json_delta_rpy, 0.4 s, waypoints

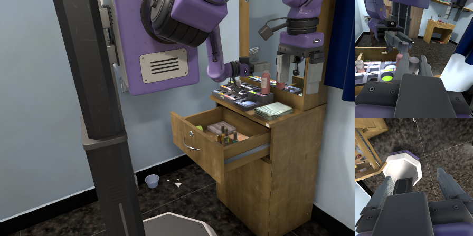R 366 -214 919, 0 0 -100, 0 -100 0, 94. L 593 236 830, 98 -19 -1, -19 -98 0, 24. Base. Camera -116 -764 1159, 26 87 -41, 94 -33 -9

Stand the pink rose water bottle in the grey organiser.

{"left": {"position": {"x": 0.3, "y": -0.1, "z": -11.9}, "rotation": {"roll": 0.1, "pitch": 0.1, "yaw": 0.0}, "grip": 0.00}, "base": {"forward": -0.1, "left": 0.0, "turn_left": 0.0}}
